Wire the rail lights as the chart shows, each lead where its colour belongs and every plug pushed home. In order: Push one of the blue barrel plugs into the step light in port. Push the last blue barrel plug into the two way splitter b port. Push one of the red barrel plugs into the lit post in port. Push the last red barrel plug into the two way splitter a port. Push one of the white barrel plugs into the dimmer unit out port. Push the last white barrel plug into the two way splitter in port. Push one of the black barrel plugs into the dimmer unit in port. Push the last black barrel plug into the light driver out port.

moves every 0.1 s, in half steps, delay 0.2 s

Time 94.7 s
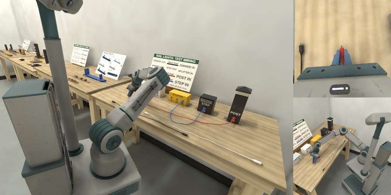C524 R469620533462587532564500577011e515548432

R555466483500536500500
R563476482500538500500
R565484480500538500500
R565492478500538500500
R567496478502538500500
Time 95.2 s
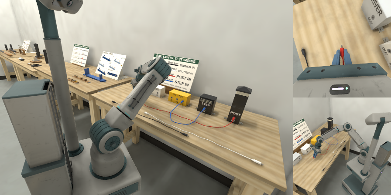C524 R484611530475587543586500550011e513535421

R567498480502536500500
R567498478500536498500
R567498478498538498500
R567496478500538500500
R567498478500538500500
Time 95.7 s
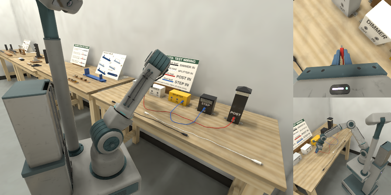C524 R502610524491587549598500518012e508527413

R569498476500538500500
R567498476500538498500
R567498476500536498500
R565502478500536500500e488492497
R567506480500538500500e490496503
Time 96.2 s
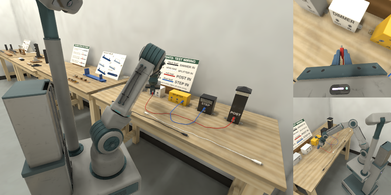C524 R520610517509587549598500482012e502521410

R569510484500538498500
R565514488500538498500
R566520490500538500500
R564526494500534500500
R552528499500522498500
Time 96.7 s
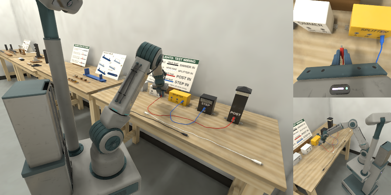C524 R538612513525587543586500449012e500522413

R540524502
R522514501
hold
hold
hold
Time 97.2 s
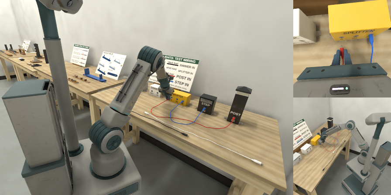C524 R549618512531587539578500438012e502526417

R504500504
R509500510
R511502511
R511502511
R511500511
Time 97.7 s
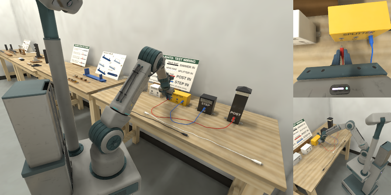C524 R550618514531587539578499438012e503527419

R511498511
R509500512
R507500512
R507498512
R509500510
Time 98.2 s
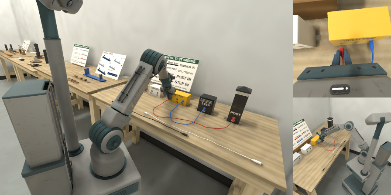C524 R553619517531587539578499438012e505530421

R509498512
R511498513502500500500
R511498515
R513498515
R511500515
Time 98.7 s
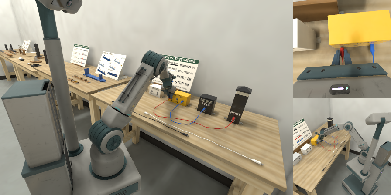C524 R554619519531587538578499438012e507532422

hold
R504498506
R500498502
R498498500
R496498496
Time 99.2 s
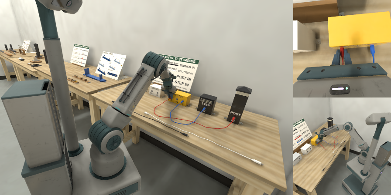C524 R555619519531587538578500438012e507532422

hold
hold
hold
R500498498500500500500
hold
hold
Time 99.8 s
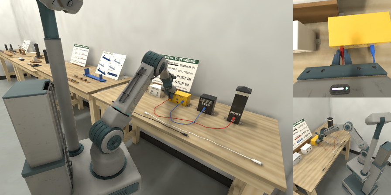C524 R555619519532586539578500438012e506531422

hold
R500500500
hold
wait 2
R500500498500500500520
hold
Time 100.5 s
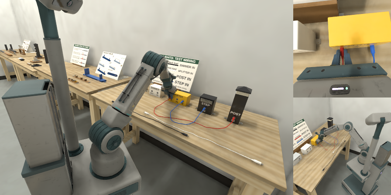C524 R555619519532586539578500438012e506531422

hold
hold
R498494498
R491478490
R483464481500498502500
R476460473500492502500
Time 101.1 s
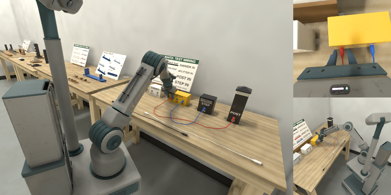C524 R555618519532586539578500438032e505530421

R474466469500484500500
R470476468500474500500
R468486466498468500500
R468494464498464502500
R466496466500464502500
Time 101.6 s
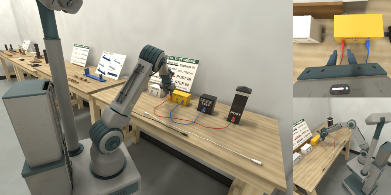C524 R548609511525586544587500450032e505522409

R468498464500464500500
R466500464498464500500
R466502464498464502500
R468502464500464502500
R468502464500464502500
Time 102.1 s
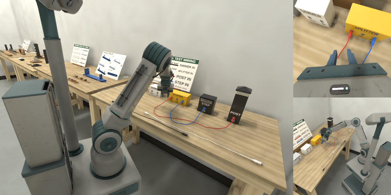C524 R538608502510587549598499481032e510520396

R466502464500464502500e533512452
R466502464500464500500e533516454
R468502462498466500500
R466502462498466502500
R466504464500464502500
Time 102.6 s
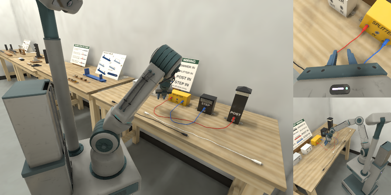C524 R529608492493587550599499515032e517523383

R468506462500464500500
R468508462500464500500
R468510462500464502500
R470512462498464502500
R470514462498464500500
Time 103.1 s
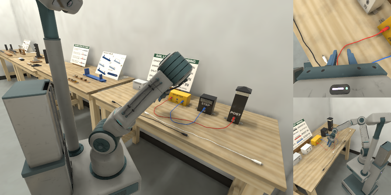C524 R520610482477587545589499547032e525529374

R468516462500464500500
R470518462500466502500
R472518464498468502500
R472520468498478500500
R476518471500490500500
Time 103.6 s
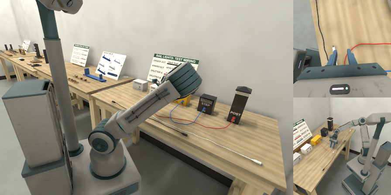C524 R511614471463586535569500573032e532535368

R485510483500496500500
hold
hold
hold
R496512504
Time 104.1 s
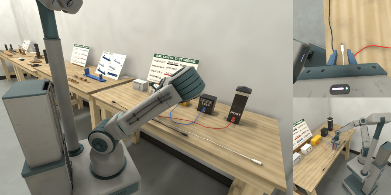C524 R507617467461587531563500578032e532536367

R488526509
R485534511500498500500
R486536509
R490530507e513514515
R494522504
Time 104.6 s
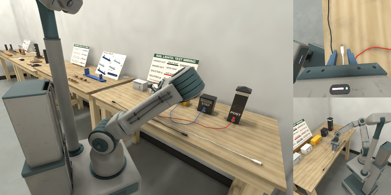C524 R505623469461587531562500578032e533538371

R498512502
hold
hold
R500500500500500500468
hold
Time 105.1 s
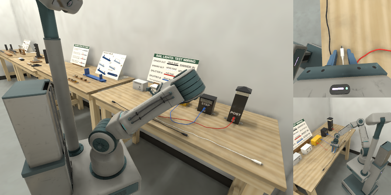C524 R504627469461587531562500578032e535539372

hold
hold
hold
hold
R500480506500504500500
R501458514500510500500
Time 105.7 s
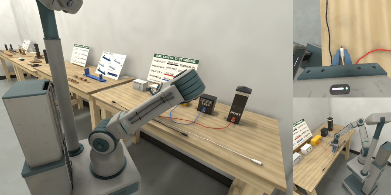C524 R504626469461587531562500578012e535539372

R501448522500522500500
R502448532500532500500
R505454544500536500500
R505464554502536500500
R505476558502538500500
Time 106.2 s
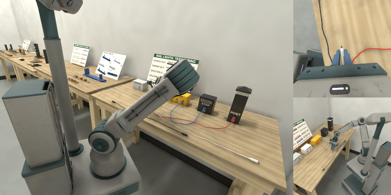C524 R505613478470587539580501560012e526529374

R505482560502538500500
R506490562500536498500
R506494564500536498500
R506496564500538500500
R508496562502538500500
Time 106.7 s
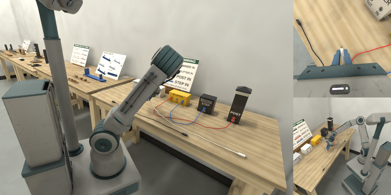C524 R507610495485587547596500529012e514521387

R508496562502538498500
R506496562500536498500
R506496562500536498500
R507498560502538500500
R505498560502538500500
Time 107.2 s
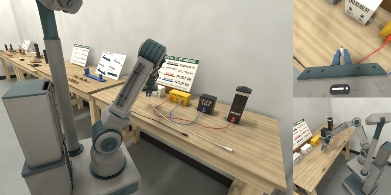C524 R509610512502587550600500495012e501518404

R505500560500538498500
R505504560500536498500
R505506560502536498500
R505512558500538500500
R503516556500538500500
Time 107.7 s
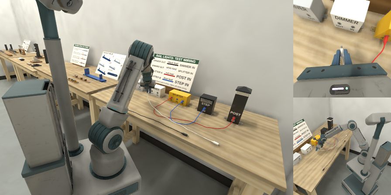C524 R510610526518587547593500465012e490521420

R501524554500536498500
R499526550502534498500
R499528544502522500500
R498524534500508500500
R499516520
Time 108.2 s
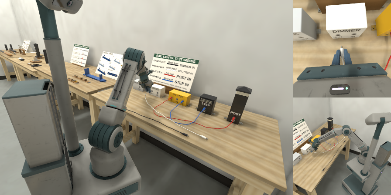C524 R510616541531587539579500438012e482531437

hold
hold
hold
R504500504
R509500512
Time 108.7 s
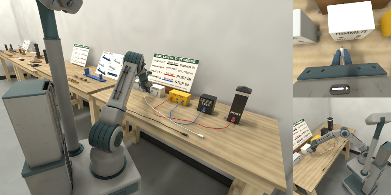C524 R510618543531587539578500438012e482534439

R513502513
R511502513
R511500513
R511502513
R511500511
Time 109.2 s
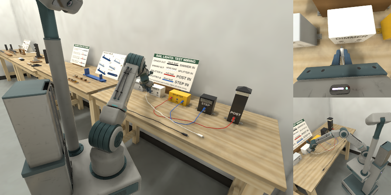C524 R513619547531587539578500438012e484537442

R509498510
R509500510
R509502510
R509498512
R511498513
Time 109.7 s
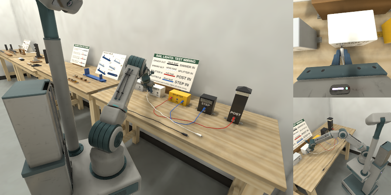C524 R515619549531587539578500438012e485540444

R513498515
R513498517
hold
hold
R504498508
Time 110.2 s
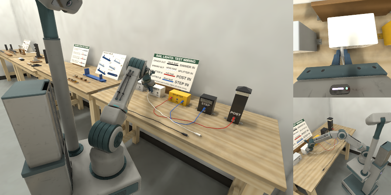C524 R516619551530588538578500438012e486543446

R502498502
R500498498
R498498496
hold
R498498496
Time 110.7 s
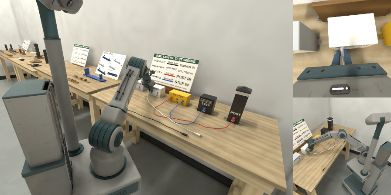C524 R516619551531587539578500438012e486541445

hold
hold
R500498498500500500500
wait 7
R500500500500500500520
hold
hold
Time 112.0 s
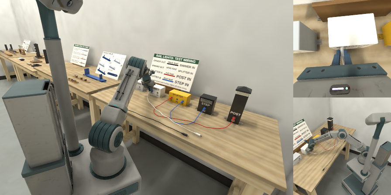C524 R516619551531587539579500438026e486541445

hold
R498494496
R491478488
R485462477500502500500
R480454461500508500500
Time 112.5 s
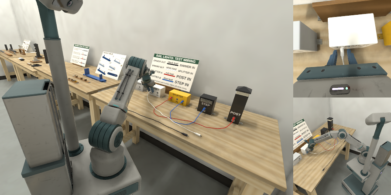C524 R515616549531587539578500438032e485540444

R485460443500516500500
R508472425500526500500
R531484412500534500500
R547492405500538500500
R553496405498538500500
